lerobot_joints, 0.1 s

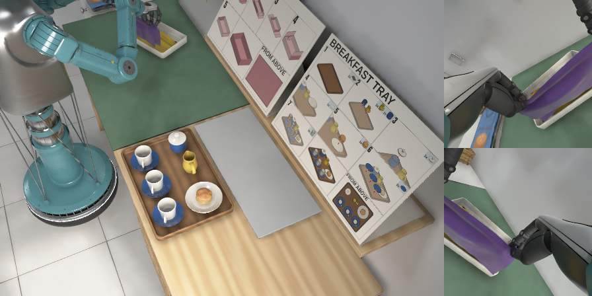R joints 46 18 -36 106 14 -88 35, 570 -124 174, 14 1 -99, 99 9 14, 0, tips 13 39 123, 24 47 125, 4 57 124. L joints 50 13 -47 105 4 -96 52, 552 72 171, 14 1 -99, -99 -9 -14, 0, tips 14 -37 123, 21 -48 125, 4 -52 123. Torso joints 311. Base. Camera -411 -1564 1392, 44 46 -77, 71 -70 -1
{"right_j1.pos": 45.9, "right_j2.pos": 18.1, "right_j3.pos": -36.2, "right_j4.pos": 105.9, "right_j5.pos": 13.6, "right_j6.pos": -87.9, "right_j7.pos": 34.8, "right_grip.pos": 0, "right_thumb_x.pos": 12.9, "right_thumb_y.pos": 38.6, "right_thumb_z.pos": 122.6, "right_index_x.pos": 24.0, "right_index_y.pos": 46.9, "right_index_z.pos": 124.6, "right_middle_x.pos": 4.3, "right_middle_y.pos": 57.1, "right_middle_z.pos": 123.7, "left_j1.pos": 49.6, "left_j2.pos": 12.6, "left_j3.pos": -47.1, "left_j4.pos": 104.8, "left_j5.pos": 4.3, "left_j6.pos": -96.4, "left_j7.pos": 52.0, "left_grip.pos": 0, "left_thumb_x.pos": 13.9, "left_thumb_y.pos": -36.7, "left_thumb_z.pos": 123.0, "left_index_x.pos": 20.9, "left_index_y.pos": -48.0, "left_index_z.pos": 124.7, "left_middle_x.pos": 4.1, "left_middle_y.pos": -52.3, "left_middle_z.pos": 123.1, "t1.pos": 311.2, "forward.pos": 0.0, "left.pos": 0.0, "turn_left.pos": 0.0}

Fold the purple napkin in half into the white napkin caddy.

{"right_j1.pos": 45.7, "right_j2.pos": 18.3, "right_j3.pos": -36.1, "right_j4.pos": 106.0, "right_j5.pos": 13.7, "right_j6.pos": -87.7, "right_j7.pos": 34.7, "right_grip.pos": 0, "right_thumb_x.pos": 16.6, "right_thumb_y.pos": 49.0, "right_thumb_z.pos": 119.0, "right_index_x.pos": 19.6, "right_index_y.pos": 36.1, "right_index_z.pos": 119.6, "right_middle_x.pos": 4.3, "right_middle_y.pos": 57.3, "right_middle_z.pos": 123.6, "left_j1.pos": 49.7, "left_j2.pos": 12.4, "left_j3.pos": -47.3, "left_j4.pos": 104.7, "left_j5.pos": 4.2, "left_j6.pos": -96.5, "left_j7.pos": 52.0, "left_grip.pos": 0, "left_thumb_x.pos": 17.0, "left_thumb_y.pos": -47.8, "left_thumb_z.pos": 119.9, "left_index_x.pos": 19.6, "left_index_y.pos": -36.8, "left_index_z.pos": 119.5, "left_middle_x.pos": 4.1, "left_middle_y.pos": -52.1, "left_middle_z.pos": 122.5, "t1.pos": 311.2, "forward.pos": -0.2, "left.pos": -0.7, "turn_left.pos": 0.0}
